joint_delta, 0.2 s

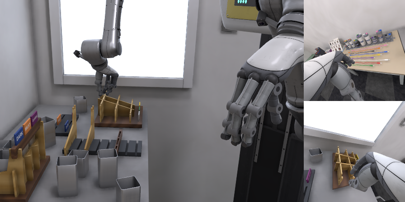R joints 10 92 -73 116 65 -72 -150, 188 -646 172, 4 -19 -98, -97 -23 0, 15, tips 16 35 134, 25 66 135, 7 66 136, -11 43 71. L joints 7 -2 -17 144 -12 -115 11, 445 199 372, 0 0 -100, -100 0 0, 104, tips 9 10 133, 25 -112 135, 6 -113 135, -11 -113 131. Torso joints 924. Base. Camera 883 438 560, -63 -71 -31, -75 66 4

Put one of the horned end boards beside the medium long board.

R534481526479594464539500t500500500m500499500r500500500 B500500500
